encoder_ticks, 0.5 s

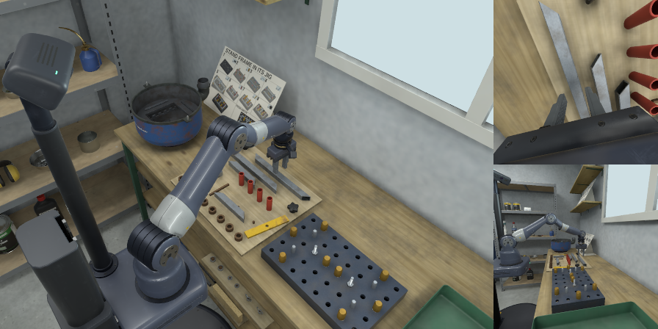R joints -13 66 43 0 71 -77, 672 143 76, 0 0 -100, -100 0 0, 38. Torso joints 463. Base. Camera -157 -660 1169, 46 56 -68, 78 -63 1
1899,2794,2539,2050,2859,1171,38,463,0,0,2048

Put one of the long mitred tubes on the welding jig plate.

1900,2824,2542,2050,2826,1171,38,463,0,0,2048
